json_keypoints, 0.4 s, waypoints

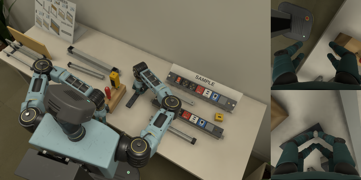R 547 -99 758, 0 0 -100, 71 -70 0, 8, tips 19 -12 130, 19 12 131, -19 6 130, -19 -6 130. L 278 42 809, 0 0 -100, 96 27 0, 66, tips 19 41 131, 19 -41 131, -19 -41 131, -19 41 131. Base. Camera -153 -324 1902, 51 19 -84, 30 -95 -3
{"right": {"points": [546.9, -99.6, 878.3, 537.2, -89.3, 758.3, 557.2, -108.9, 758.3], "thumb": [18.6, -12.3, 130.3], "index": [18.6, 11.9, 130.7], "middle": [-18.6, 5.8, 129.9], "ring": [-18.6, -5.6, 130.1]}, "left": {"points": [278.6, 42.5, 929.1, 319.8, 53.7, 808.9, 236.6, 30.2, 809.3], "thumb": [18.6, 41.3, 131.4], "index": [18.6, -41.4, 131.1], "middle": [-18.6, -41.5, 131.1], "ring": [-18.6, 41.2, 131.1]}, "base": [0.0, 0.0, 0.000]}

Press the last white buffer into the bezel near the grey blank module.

{"right": {"points": [547.7, -99.7, 902.7, 540.2, -93.0, 782.8, 554.5, -107.0, 782.7], "thumb": [18.6, -4.8, 127.3], "index": [18.6, -1.3, 125.1], "middle": [-18.6, -4.4, 125.0], "ring": [-18.6, 4.6, 125.2]}, "left": {"points": [279.3, 42.2, 928.8, 320.9, 53.4, 808.7, 236.9, 29.7, 809.0], "index": [18.6, -41.1, 131.1], "middle": [-18.6, -41.2, 131.1]}, "base": [-0.1, -0.1, 0.000]}
